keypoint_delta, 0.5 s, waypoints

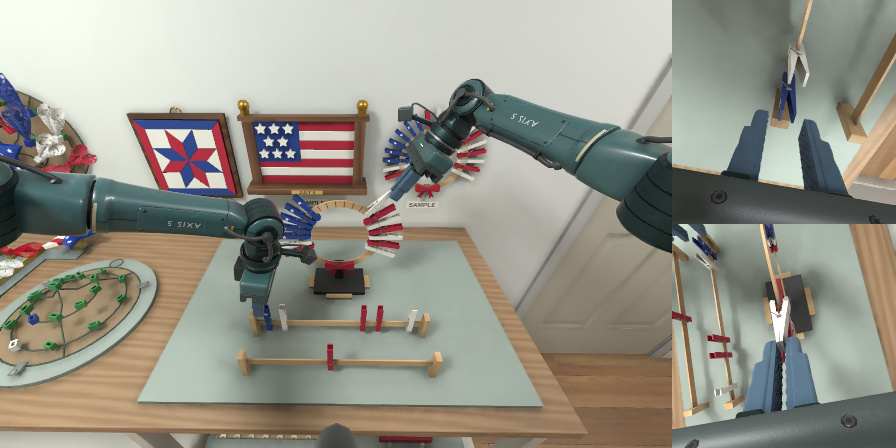R 126 293 504, -53 85 1, 1 0 100, 6. L -153 465 356, -17 99 1, -2 0 -100, 28. Base. Camera 1434, 0 60 80, 100 0 0

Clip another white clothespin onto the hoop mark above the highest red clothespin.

R487514500501499505501499494 L500509500500500500499500500 B500500500
